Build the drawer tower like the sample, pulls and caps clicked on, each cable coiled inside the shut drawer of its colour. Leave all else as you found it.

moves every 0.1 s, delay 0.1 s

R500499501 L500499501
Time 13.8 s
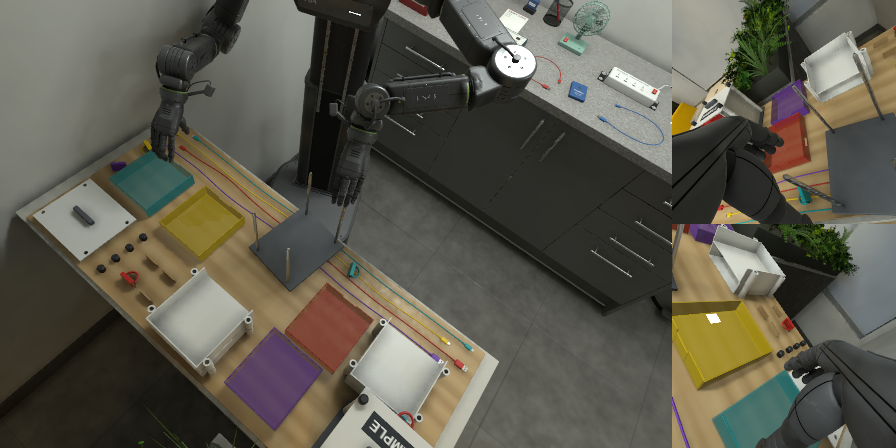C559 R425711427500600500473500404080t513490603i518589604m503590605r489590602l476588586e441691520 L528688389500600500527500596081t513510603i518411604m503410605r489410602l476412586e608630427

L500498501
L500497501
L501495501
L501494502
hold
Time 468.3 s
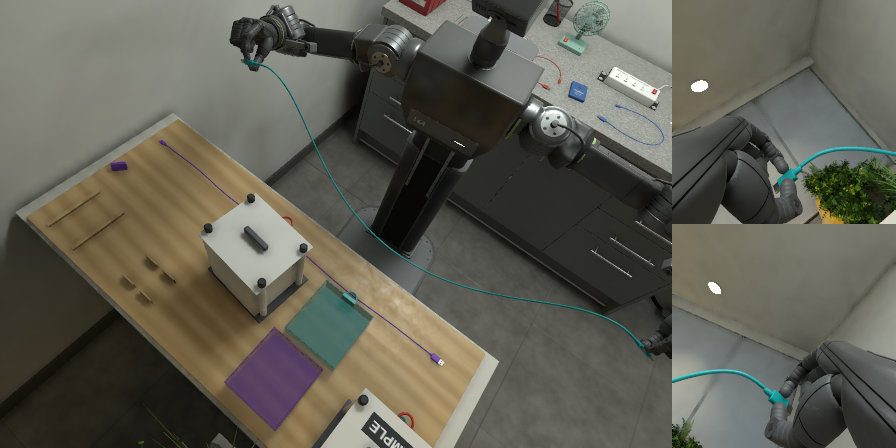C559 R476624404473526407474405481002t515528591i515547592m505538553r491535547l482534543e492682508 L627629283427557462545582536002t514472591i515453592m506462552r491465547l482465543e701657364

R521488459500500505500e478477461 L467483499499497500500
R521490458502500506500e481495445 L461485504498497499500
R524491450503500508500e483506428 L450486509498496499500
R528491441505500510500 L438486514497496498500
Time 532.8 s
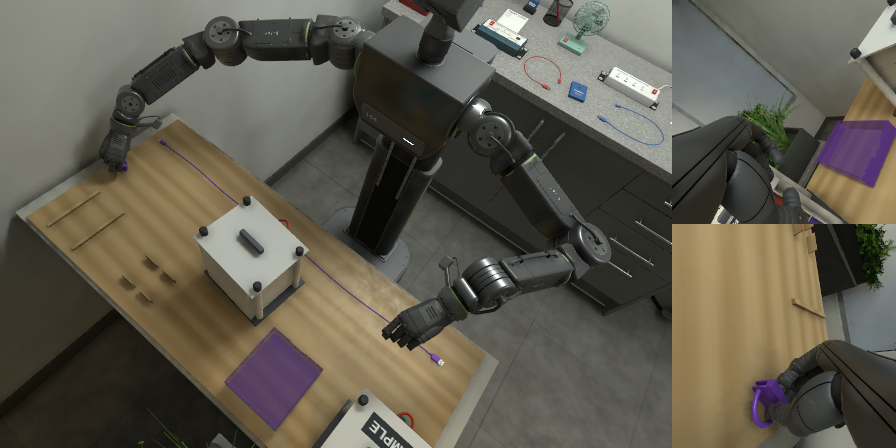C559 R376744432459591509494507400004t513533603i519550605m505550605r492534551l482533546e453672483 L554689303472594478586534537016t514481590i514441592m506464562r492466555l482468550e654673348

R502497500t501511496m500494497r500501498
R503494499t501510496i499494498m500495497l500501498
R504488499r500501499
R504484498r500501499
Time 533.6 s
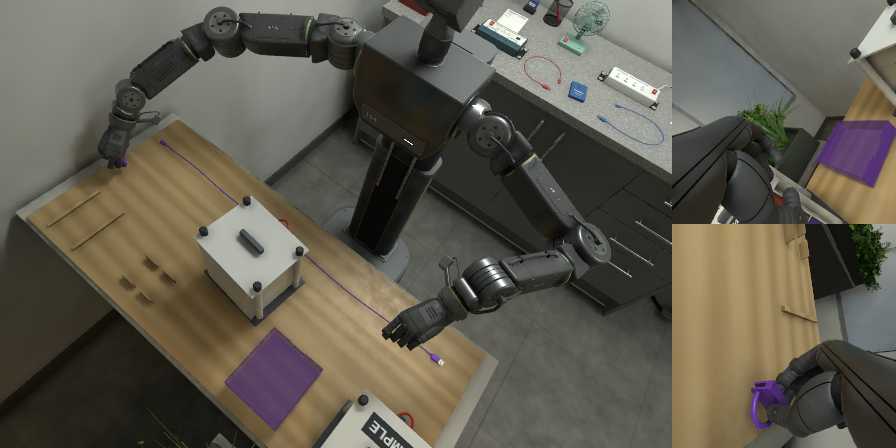C559 R377739431459591509494507400005t513532604i520549605m505550605r492535548l482535543e452667486 L554689303472594478586534537016t514481590i514441592m506464562r492466555l482468550e653674348

R502496500t501514494
Rt501512495i498492497
Rt501511496i498493497m500493497
hold
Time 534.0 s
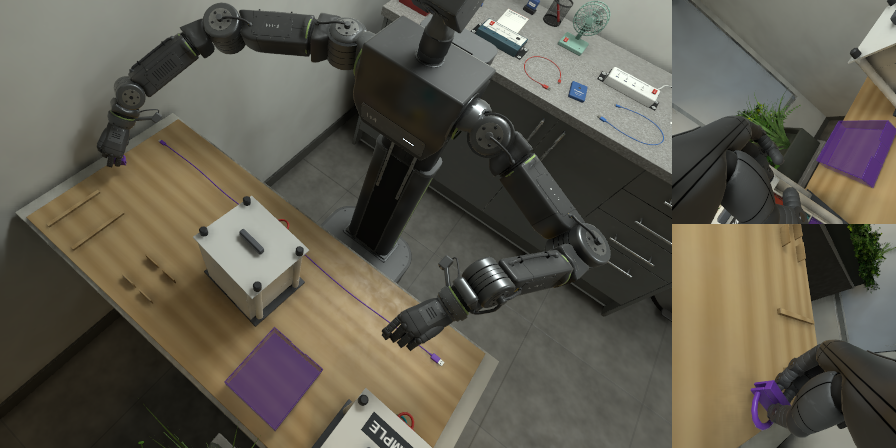C559 R377737431459591509494507400005t512532604i520549605m505550605r492536547l482535542e452666487 L554689303472594478586534537016t514481590i514441592m506464562r492466555l482468550e653674348

hold
R505494497499501500500t502513496
R509488493497502500500
R516476486495504501500
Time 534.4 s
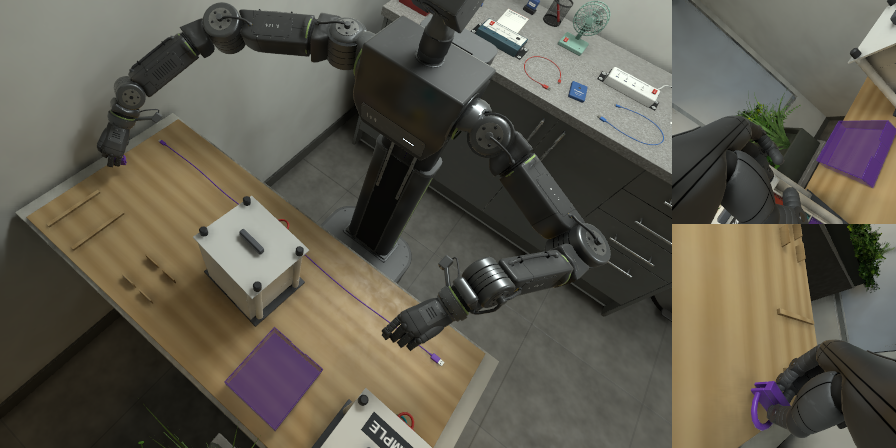C559 R377736431459591509494507400005t512531604i519549605m506550605r492536547l482535542e452665487 L554689303472594478586534537016t514481590i514441592m506464562r492466555l482468550e653674348

R522465480492506502500
R530455473490508503500t501511496m499494497
R535448469488509504500t501510496i500494498
R538444466487510504500m499495497e506485521
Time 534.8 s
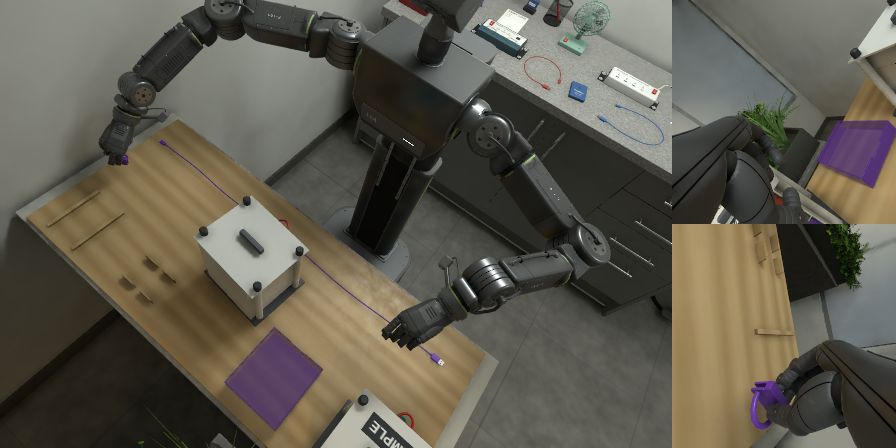C559 R384726424457590504487499401005t513531604i519549605m506550605r492536547l482535542e453658494 L554689303472594478586534537016t514481590i514441592m506464562r492466555l482468550e653674348

R538443465486511504500m500495498
R537442465487511505500t501512496
R536442465487511506500t501514495i498493498m500493497
R535443466487511506500
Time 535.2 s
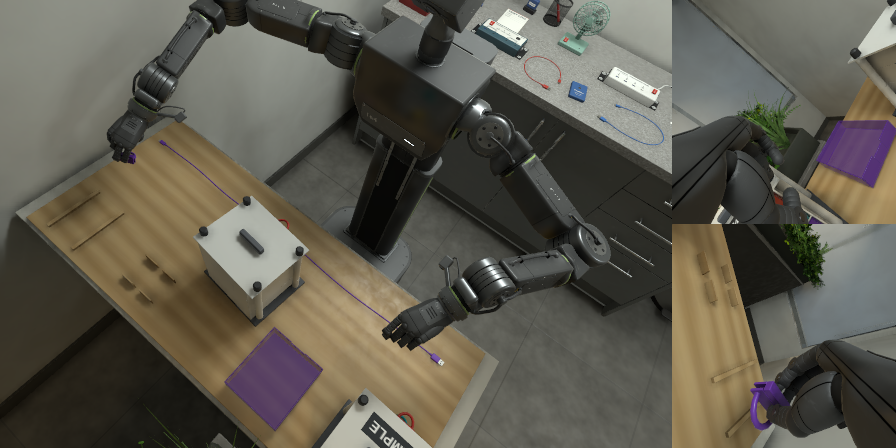C559 R397706412453588496476483404005t513531604i520549605m506550605r492536547l482535542e455654501 L554689303472594478586534537016t514481590i514441592m506464562r492466555l482468550e653674348

R534447468487511506500i498492497
R530455473489509505500t501513495
R523465479492507504500t501512496i499493498m499493497
R515478487495504503500
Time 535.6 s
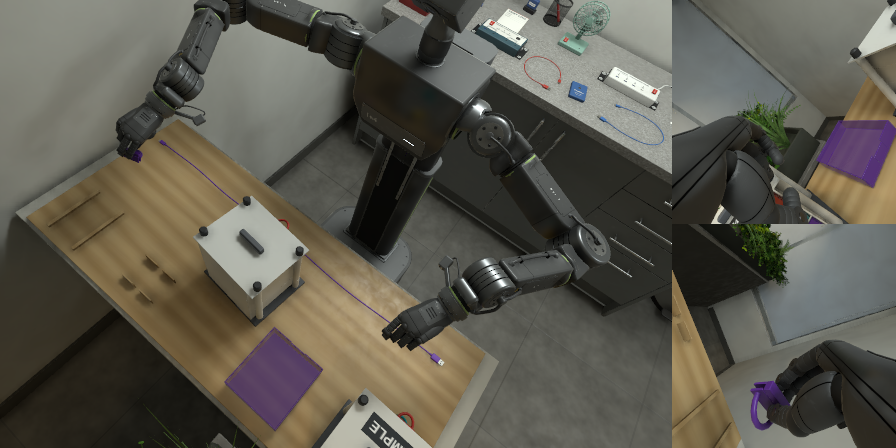C559 R409688400446584490466467412005t513531604i520549605m506550605r492536547l482535542e455652499 L554689303472594478586534537016t514481590i514441592m506464562r492466555l482468550e653674348

R508488493t501511496
Rm499494497
Rt501510497i499495498m499495498
Rt501509497m500496498
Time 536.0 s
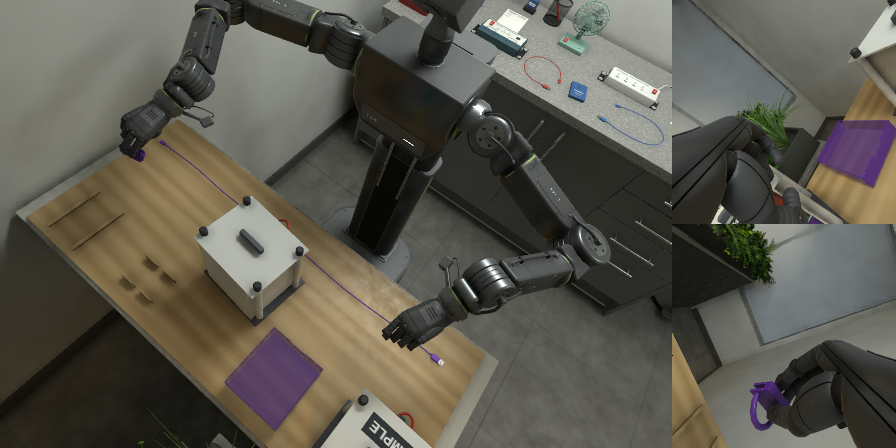C559 R413682396444582488464463415005t512531604i520549605m505549605r492536547l482535542e454651497 L554689303472594478586534537016t514481590i514441592m506464562r492466555l482468550e653674348

Rt501508497
Ri500496498
hold
Rt502511496i499495498m499495498
